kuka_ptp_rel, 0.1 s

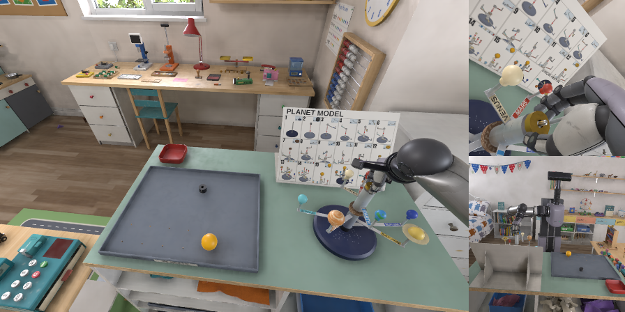R joints 117 95 79 115 -116 -84 56, 436 -417 1031, 0 0 -100, 79 -61 0, 21, tips 12 22 104, 20 56 106, 5 56 105, -8 34 49. Torso joints 760. Base. Head -8 41. Camera 134 -14 1441, 75 -10 -66, -14 -99 0

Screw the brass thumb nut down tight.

GRIP(6.6)
